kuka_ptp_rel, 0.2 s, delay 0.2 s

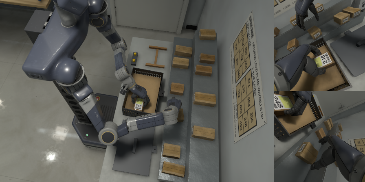R joints 36 55 -63 68 82 -72 -92, 583 -130 168, 38 7 -92, -18 98 0, 90, tips 15 -6 125, 23 99 126, 7 99 125, -10 40 66, -22 39 60. L joints 15 20 -81 103 -10 -79 74, 368 -91 107, -1 -26 -97, -100 3 0, 50, tips 15 -14 124, 24 -79 125, 6 -79 125, -10 -43 56, -22 -42 51. Torso joints 653. Base. Camera 448 -649 1312, -8 47 -88, 98 18 0

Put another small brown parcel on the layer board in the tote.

R: PTP_REL {A1 -0.08, A2 0.04, A3 0.02, A4 -0.13, A5 0.03, A6 0.01, A7 -0.04}
L: PTP_REL {A1 0.31, A2 -0.18, A3 -0.16, A4 -0.16, A5 -0.09, A6 0.30, A7 -0.12}
L: GRIP(35.1)
